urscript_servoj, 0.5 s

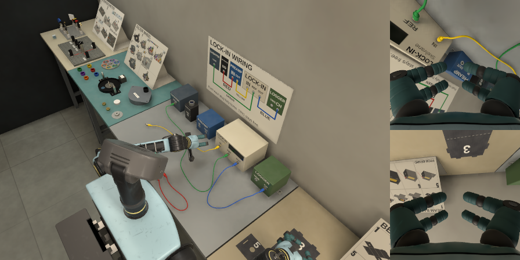R joints 41 94 -61 141 18 -56 -6, 475 -330 195, 81 -12 -57, 14 99 0, 24, tips 19 -20 109, 19 20 109, -19 19 109, -19 -20 109. L joints 3 50 -17 117 10 -62 0, 551 342 107, 77 18 -61, -55 67 -49, 24, tips 19 20 109, 19 -20 109, -19 -19 109, -19 20 109. Torso joints 771. Base. Camera -55 -415 1194, 42 56 -72, 80 -60 0
servoj([0.7184, 1.6367, -1.0643, 2.4663, 0.3199, -0.9746, -0.0976]) # right
rq_move(201) # right
set_thumb([0.019, -0.020, 0.109]) # right
set_index([0.019, 0.020, 0.109]) # right
set_middle([-0.019, 0.019, 0.109]) # right
set_ring([-0.019, -0.020, 0.109]) # right
servoj([0.0586, 0.8661, -0.2901, 2.0339, 0.1807, -1.0777, -0.0040]) # left
rq_move(201) # left
set_thumb([0.019, 0.020, 0.109]) # left
set_index([0.019, -0.020, 0.109]) # left
set_middle([-0.019, -0.019, 0.109]) # left
set_ring([-0.019, 0.020, 0.109]) # left
set_torso([0.771])
set_base([0.000, 0.000, 0.0000])

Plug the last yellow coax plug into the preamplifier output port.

servoj([0.7190, 1.6337, -1.0633, 2.4650, 0.3217, -0.9772, -0.0999]) # right
rq_move(200) # right
set_thumb([0.019, -0.021, 0.109]) # right
set_middle([-0.019, 0.020, 0.109]) # right
servoj([0.0038, 0.6842, 0.0126, 2.0721, 0.3867, -1.4943, 0.4682]) # left
set_base([0.000, 0.000, 0.0003])
